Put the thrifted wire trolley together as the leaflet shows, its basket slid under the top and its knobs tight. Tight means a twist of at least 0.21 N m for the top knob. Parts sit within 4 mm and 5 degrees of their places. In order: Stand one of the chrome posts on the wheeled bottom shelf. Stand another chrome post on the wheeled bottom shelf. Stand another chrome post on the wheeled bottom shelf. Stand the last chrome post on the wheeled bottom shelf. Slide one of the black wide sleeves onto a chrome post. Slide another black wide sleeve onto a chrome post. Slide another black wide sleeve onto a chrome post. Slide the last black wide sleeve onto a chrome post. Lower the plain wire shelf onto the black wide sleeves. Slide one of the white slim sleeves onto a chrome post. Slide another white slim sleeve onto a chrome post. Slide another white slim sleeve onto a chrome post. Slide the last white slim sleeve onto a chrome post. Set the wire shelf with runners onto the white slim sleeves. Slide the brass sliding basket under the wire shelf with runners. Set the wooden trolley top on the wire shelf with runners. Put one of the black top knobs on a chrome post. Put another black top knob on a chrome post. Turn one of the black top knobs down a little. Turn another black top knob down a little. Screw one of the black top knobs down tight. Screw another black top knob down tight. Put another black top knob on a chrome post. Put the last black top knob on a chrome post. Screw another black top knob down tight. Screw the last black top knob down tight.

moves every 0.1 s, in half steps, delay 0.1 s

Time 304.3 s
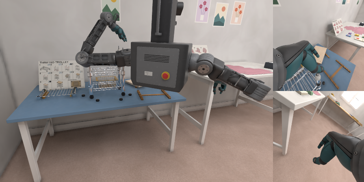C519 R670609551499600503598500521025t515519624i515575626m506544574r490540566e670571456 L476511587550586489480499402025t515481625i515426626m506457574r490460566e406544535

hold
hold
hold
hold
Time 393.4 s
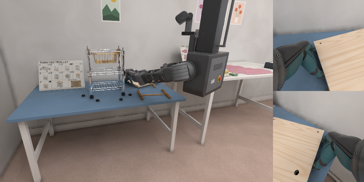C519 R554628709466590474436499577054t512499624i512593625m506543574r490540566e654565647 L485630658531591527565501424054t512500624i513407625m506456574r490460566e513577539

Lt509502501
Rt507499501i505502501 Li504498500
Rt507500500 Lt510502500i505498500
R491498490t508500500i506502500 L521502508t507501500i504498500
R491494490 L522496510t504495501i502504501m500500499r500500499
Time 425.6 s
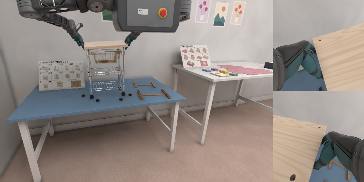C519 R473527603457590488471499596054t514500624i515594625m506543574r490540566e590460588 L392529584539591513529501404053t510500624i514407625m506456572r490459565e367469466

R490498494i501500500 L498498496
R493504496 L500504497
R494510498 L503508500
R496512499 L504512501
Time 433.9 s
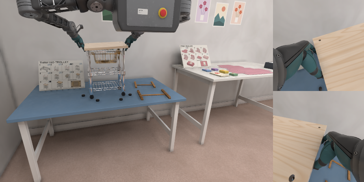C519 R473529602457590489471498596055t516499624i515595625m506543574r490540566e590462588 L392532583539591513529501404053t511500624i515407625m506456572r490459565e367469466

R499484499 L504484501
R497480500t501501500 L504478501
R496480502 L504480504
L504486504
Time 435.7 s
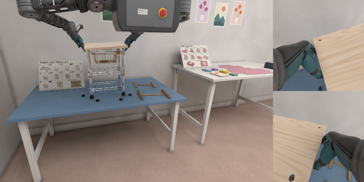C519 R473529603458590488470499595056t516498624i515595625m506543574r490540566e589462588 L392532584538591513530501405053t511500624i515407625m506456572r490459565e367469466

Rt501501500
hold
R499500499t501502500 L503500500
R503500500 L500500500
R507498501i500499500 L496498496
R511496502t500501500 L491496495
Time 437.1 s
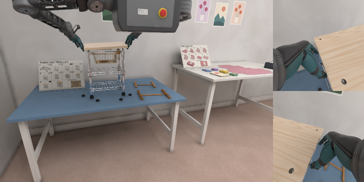C519 R477524601461592497472491596054t516499624i516594625m506543574r490540566e592460587 L391530577542589519527508404055t515501624i515406625m506456574r490460566e367464458

R486498495501500499500 L517500502501500499500
R483500495e481494507 L519500506
R483500493 L519500506
R483500493 L520498504
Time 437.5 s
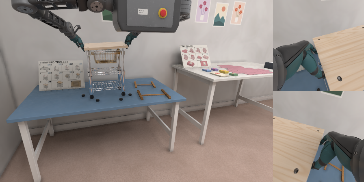C519 R475524600462592498472490596054t514500624i514594625m506543574r490540566e589459588 L393530576542588520527509404055t513501624i514406625m506456574r490460566e368464457

R484500494 L520498504
Rt506499500i504499501 Lt507500501
Rt508499500i505499501 Lt509500501
Rt509499501i506499502 Lt510500500i505501501
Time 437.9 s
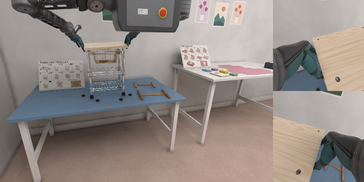C519 R474524600462592499474490596055t510500624i511595625m506543574r490540566e588459589 L394530577542588521528509404055t509501624i511405625m506456574r490460566e368464458

Rt510499501i507499502 Lt511500500
Rt511499501 Lt512500501i506502502
Rt512500500i508498501 Lt513500501i507502502
R487500491t512500500 Lt514500501
R484498491t513500500 L516498506t514499501i508502501
R480494493t513500501i508498501 L513494506t515499501i508503501
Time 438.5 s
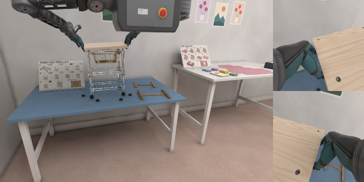C519 R475524600462592499474490596055t512499624i513595625m506543574r490540566e588459589 L394530576542588521528509404056t511501624i513405625m506456574r490460566e368464457

R477492493 L510490506
R474488493497494503500t514501501 L510484506499504499500t515498500i508502501
R476488494493494505500t514501500 L513480506494502500500
R478490494490494505500t514501500 L516478506492502501500t515497500
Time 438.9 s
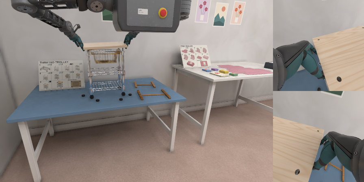C519 R473523600461592497473492596055t513499624i514594625m506543574r490540566e587459589 L392529576542589519528508404056t513502624i514406625m506456574r490460566e368463457

R481492494489494504500t515501500 L520478504490502502500
R480492493492494503500i508498500 L520478504492502501500t515498500
R484492485493496502500t515501500 L522478496493502502500
R487492472495496503500t515502500 L526484486
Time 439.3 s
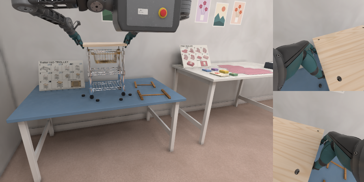C519 R473523601460591491473498596055t514499624i515594625m506543574r490540566e588458589 L391525575540591514529502404055t514501624i515406625m506456574r490460566e367463458

R493492451 L533490465
R499494435e496498502 L538496451t515498500
R502494425t515501500i506498501 L542500441499504499500
R502496425 L540500439i507503500
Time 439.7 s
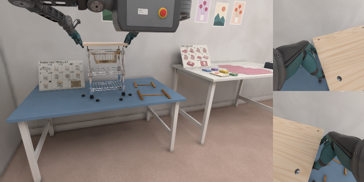C519 R475522593460591489472499596054t514500624i516594625m506543574r490540566e590459588 L394524567539591513529501404055t514501624i515405625m506456574r490460566e369459452

R502496425i506498502 L540498439t515498501
R501496426t516501501e490504505 L539500441
R500496436e485502505 L537500452t515498501i507502501e516476464
R496496451t516501500 L533498468
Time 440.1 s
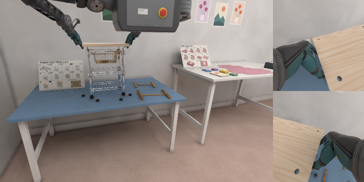C519 R479522580460591489472499596055t514499624i516595626m506543574r490540566e591460588 L397524554539591512529500404055t514501625i515407625m506456574r490460566e372450442

R490496469 L528496487t516497500
L524496497
Rt516502500
Ri505497501 Lt516497500i507502502
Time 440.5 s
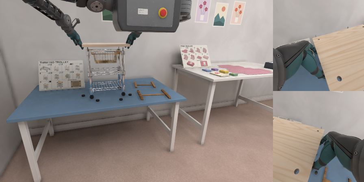C519 R480522576460591489472499596055t515499624i515595626m506543574r490540566e591460588 L398524550540591512529500404055t514501625i515406625m506456574r490460566e374448438

hold
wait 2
Ri506498500
hold
R482494500t517503500 L519496512t517497500
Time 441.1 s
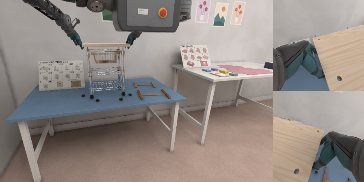C519 R480522576460591489472500596055t514499624i515594625m506543574r490540566e591460588 L398525550540591512529500404055t514501624i515405626m506456574r490460566e374448438

R481494510i506498501 L517496523
R475496526501496501500 L514496539503502500500
R471498541 L512496553
R468496552i506498501e485492505 L508496563i507504500
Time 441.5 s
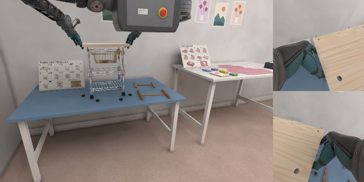C519 R479523580460591489472499596055t515499624i515594625m506543574r490540566e592460588 L397525554539591512529500404055t515501624i515405626m506456574r490460566e373450440

R467496556e486490507 L507496568
R467496556503496503500e483494504 L508496569504500498500
R467498556e483496507 L510496567
R468496549e481496507 L508496563
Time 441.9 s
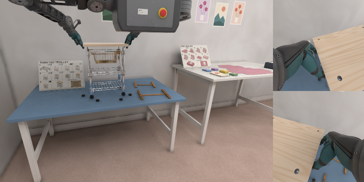C519 R476523592460591489471499596055t515499624i515594625m506543574r490540566e591459588 L395525566539591513530501405055t515501624i516406625m506456574r490460566e369457449

R469500542e476496509 L509500556i506502501
R471498527 L513502543
R475500513 L516502530
R477498501 L520500520t515497500
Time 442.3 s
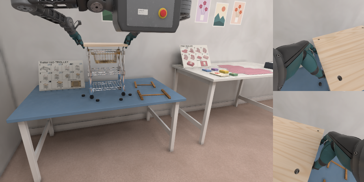C519 R474524602460591489471498596055t515499624i515594625m506543574r490540566e590459588 L392526575539591513530501405055t516501624i516406625m506456574r490460566e368463457

Li506502502
Rt518503500 L522498509
hold
Li506504501
hold
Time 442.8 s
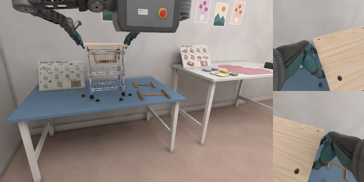C519 R473525603460591489471498596055t515499624i515594625m506543574r490540566e589459588 L392526576539591514530501405055t515501624i515405626m506456574r490460566e367464458

Li505504501
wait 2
L523500507t514497500
R480496490 L522502506
R480498490501496501500 L522506506503502497500t514496500
R480502490 L520510507i505503500
R480506490 L520512507
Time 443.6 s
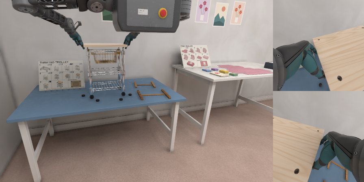C519 R473525603460591489470498595055t515499624i515594625m506543574r490540566e589459588 L392527576539591514530502405055t515501624i515406626m506456574r490460566e367464458

R481510488501498501500 L522512509
R481508488 L523510507
R482504490 L523508507
R481500491 Li506503501
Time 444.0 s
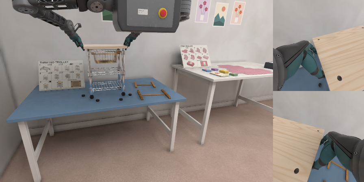C519 R473528603460591490470498595055t515499624i515594625m506543574r490540566e589461588 L392530576540591514530502405054t515500624i515406625m506456574r490460566e367464459

L522498509
Ri505498502
R481494488
Lt514497501i506502502
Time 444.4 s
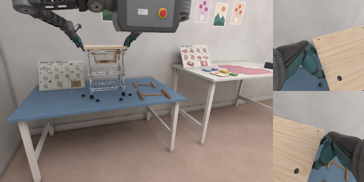C519 R473529603460591490470498595055t515499624i515595625m506543574r490540566e589461588 L392531576540591514530502405054t515500624i515406625m506456574r490460566e367465459

hold
Rt517503500 L522496509503502500500
Ri506497500
hold
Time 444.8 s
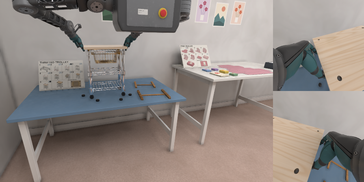C519 R473529603460591490470497595055t515499624i515595626m506543574r490540566e589461589 L392531576539591514530502405055t515501625i515405626m506456574r490460566e367465459

Ri506497500
R481496488 Lt515496500i506504501
R482500490 L523502507
R482506490 L523508507
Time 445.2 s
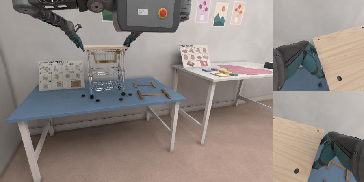C519 R473529603460591490470497595055t515499624i515594625m506543574r490540566e589461589 L392531576539591514530502405055t515501625i515405626m506456574r490460566e367465459

R481512491t516503500 L522516509
R480514490 L522516509i507503500
R481512488 L522512509
R481504488i505498501 L523506507
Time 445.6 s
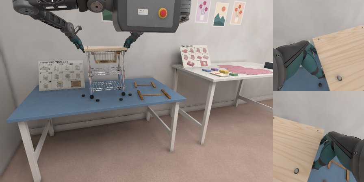C519 R473532603460591490470498595055t515499624i515594625m506543574r490540566e588463589 L392534576539591514530502405055t515501624i515406625m506456574r490460566e367466459

R482498490 L523504507i506503501
hold
hold
R488498489e489494504 L517502505t513497500
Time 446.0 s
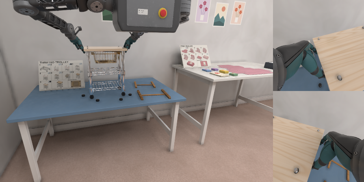C519 R473533603460591490470497595055t516499624i515594625m506543574r490540566e588464588 L392535576539591515530503405054t516500624i516406625m506456574r490460566e367466460

R494498492t515503500 L510502501i505502501
R505496497 L499500499
R514492502t512503500 L488496495t511498500
R520478504t509503500 L483482495t508498500i503502501
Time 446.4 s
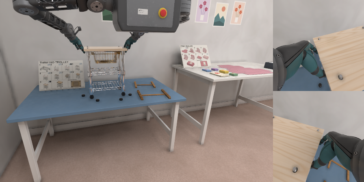C519 R474533603460591490469497595054t520500625i518594626m506543574r490540566e589463588 L391535576540590515530503405054t520500625i518406625m506456574r490460566e367465459

R517460507i499500500 L480464496
R510442504t503500500i496502500e517466496 L486444498t503500500i496499500
R503434503t501499499i495502499e511460496 L494432498t502501500i495498499e501486493
R501444501t496499500e507466498 L499442499t497502500i495498499e501484490
